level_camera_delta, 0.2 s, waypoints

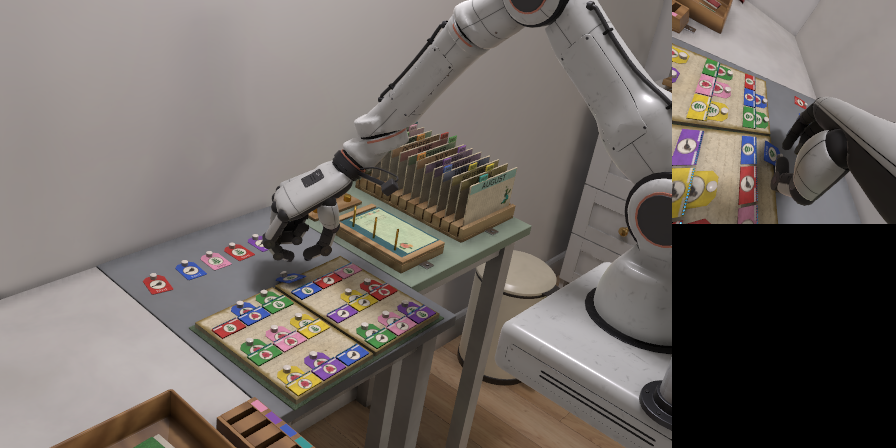R 2 775 1261, -3 100 3, -96 -2 -29, 4, tips 24 48 155, 25 86 157, 9 62 105, -14 57 94, -30 55 85. Base. Camera 825, 5 48 88, 100 -9 0

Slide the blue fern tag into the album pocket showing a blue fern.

R484514506489500488501t500500500i501500500m500500500r500500500l499501500 B500500500
